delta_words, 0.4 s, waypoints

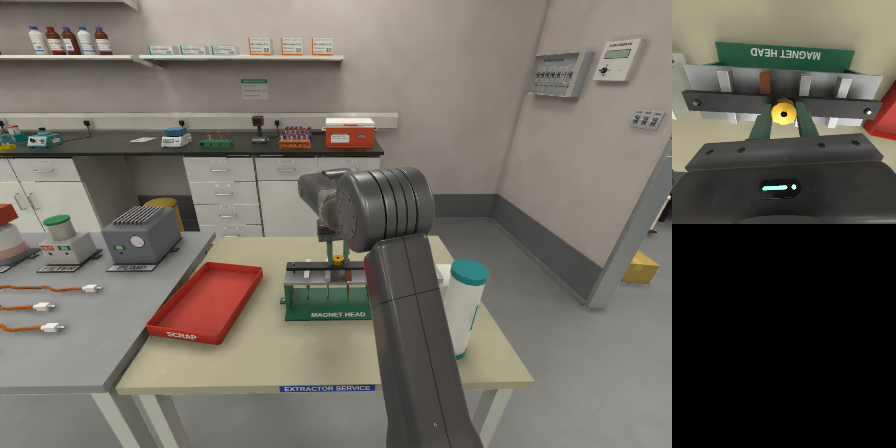R 6 469 694, 0 100 0, -99 0 -16, 33. Camera 625, 0 46 89, 100 0 0

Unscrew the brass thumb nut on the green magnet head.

R right 1 tipaway 0 open 15
